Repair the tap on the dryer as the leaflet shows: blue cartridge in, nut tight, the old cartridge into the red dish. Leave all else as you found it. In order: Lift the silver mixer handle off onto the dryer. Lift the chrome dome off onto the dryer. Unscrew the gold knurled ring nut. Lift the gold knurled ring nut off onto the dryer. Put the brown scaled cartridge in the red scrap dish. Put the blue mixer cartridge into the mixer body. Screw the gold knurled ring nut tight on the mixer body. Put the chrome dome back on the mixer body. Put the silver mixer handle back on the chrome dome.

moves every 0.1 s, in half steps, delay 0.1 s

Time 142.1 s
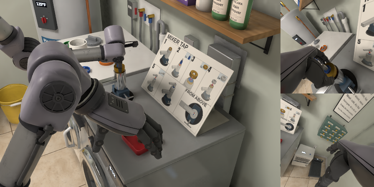C535 R487599355500600500599500515096t515488623i526605624m505606625r484606622l460602603e421608312 L469657530503600501502501400040t515481624i523426625m505427625r488457556l472460550e390611473

L500502506499614506500t499500500i500499500m500499500
L500504525500566502500t499501500i500499500m500499500
L497506545500514500500i500498500m500498500
L499504551500486498500t500497499i500498500m500498500
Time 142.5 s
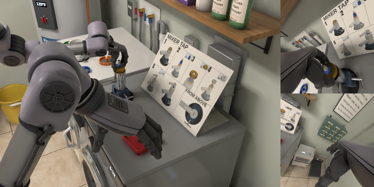C535 R486599355500600500599500515096t515488623i526605624m505606625r484606622l460602603e421608312 L469657533499600500444500417049t514489625i523425625m505426625r488457556l472460550e380610482

L502500550500478498500t501494500i500496500m500496500
L512500540500478498500t504493500i501494500m500494500r500501503l500501503
L526500529500478498500t506491500i500496500r500502506l501502505
L535498515500476498500t508490500r500503507l501502506
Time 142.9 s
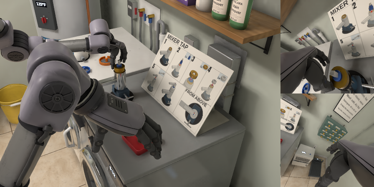C535 R486599355500600500599500515096t515488623i526605624m505606625r484606622l460602603e421608312 L468658542499600500456499410058t508493623i524420625m505421625r488458557l472460552e385607484

L539498500500476498500t509492501r500501506l500501505
L538498481500476498500t513495501r500500504l500501504
L527502468500476500500t512503501
L506506460500474500500t507508501
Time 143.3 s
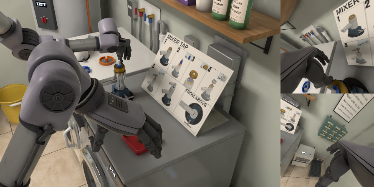C535 R487599355500600500599500515096t515488623i526605624m505606625r484606622l460602603e421608312 L475657543500600500467500405043t515477623i524419625m505419625r489460564l473462558e393606481

L489506462500476500500t502511501r500500501
L475506467500476500500t498513501
L466506473500478502500t497514501
L456506487500478502500t492512500
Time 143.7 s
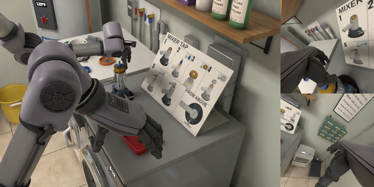C535 R487599355500600500599500515096t515488623i526605624m505606625r484606622l460602603e421608312 L474657535501600500486500401050t526484624i524419625m505419625r489460566l473463559e395609475

L453506498500478502500t490507500
L457504514500478502500t489500500
L463500524500478502500t493495500
L475498533501478502500t494491500
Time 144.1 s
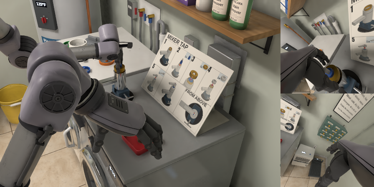C535 R486599355500600500599500515096t515488623i526605624m505606625r484606622l460602603e421608312 L467658535501600500499500400065t518499624i524419625m505419625r489460566l473463559e391610475

L486498538502478500500t498488500
L503498538502478500500t501486501
L516496533500476500500t506485501
L530496520500476498500t509488501
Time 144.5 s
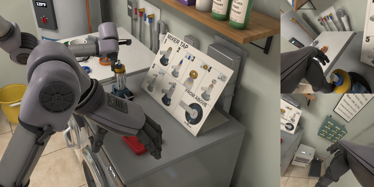C535 R486599355500600500599500515096t515488623i526605624m505606625r484606622l460602603e421608312 L463659541500600500513500401059t507494623i524419625m505419625r489460566l473463559e393608478

L538496505500476498500t510492500
L536498487500476498500t510500501
L528502470500476500500t508507501
L512506460500476500500t505511501
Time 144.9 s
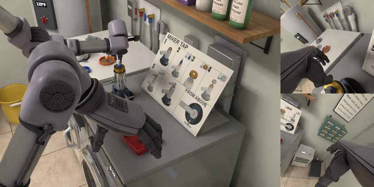C535 R487599355500600500599500515096t515488623i526605624m505606625r484606622l460602603e421608312 L469658544500600500528500404040t515474623i524419625m505419625r489460566l473463559e404603478

L499506456500478502500t501516501
L484508459500478502500t496517501
L474508465500480502500t495517501
L473506477500486502500t492512500
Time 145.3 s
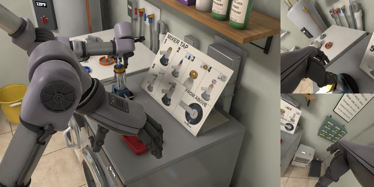C535 R487599355500600500599500515096t515488623i526605624m505606625r484606622l460602603e421608312 L470658536501600500545500410054t526488624i524419625m505419625r489460566l473463559e408603473

Lt492504500
L496500501t492498500
Lt491494500
Lt491492500
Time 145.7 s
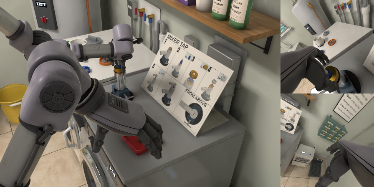C535 R487599355500600500599500515096t515488623i526605624m505606625r484606622l460602603e421608312 L467658534501600500548500412064t519498624i524419625m505419625r489460566l473463559e407604473

Lt493490500
Lt496489500
Lt499488500
Lt501487500
